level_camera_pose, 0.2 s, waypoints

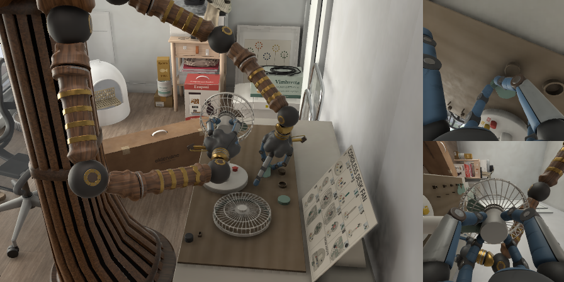R 48 829 1464, 10 0 100, 70 -71 -7, 50, tips 0 -33 178, 35 0 178, 1 36 177, -34 1 177. L 252 1068 1576, -14 96 26, 84 25 -48, 11, tips 0 15 179, 146 0 158, 0 -15 179, -146 0 157. Base. Camera 1886, 0 52 86, 100 0 0
R512707616510500600570429493050t500500500i500500500m500500500r500500500 L563767644486596526584525452011t500500500i500500500m500500500r500500500 B500500500

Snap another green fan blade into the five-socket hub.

R512707616510500599570429493035t500533480i453499470m500456473r545500470 L563767644486596526584525452000t500489493i497500502m500517490r505500504
